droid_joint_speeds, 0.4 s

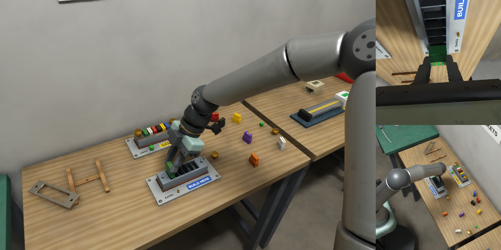R joints 36 33 45 111 6 42 -91, 515 95 86, 0 45 -89, -100 0 0, 28. Torso joints 495. Camera 83 303 632, 66 -40 -64, -49 -87 3

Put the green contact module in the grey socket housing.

[-0.02, 0.04, -0.02, 0.02, -0.02, -0.05, 0.00, 1.00, 0.000]
